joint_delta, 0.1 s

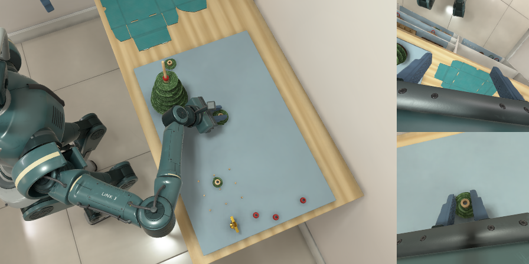R joints 106 59 -115 113 -138 59 82, 573 -290 52, 76 -11 -64, -14 -99 0, 28. L joints 160 46 -110 102 -36 111 -121, 287 209 345, 0 0 -100, 0 100 0, 110. Torso joints 259. Base. Camera 259 -613 1116, 19 27 -94, 82 -58 0

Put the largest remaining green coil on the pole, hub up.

R480498498499475494516500 B500500500
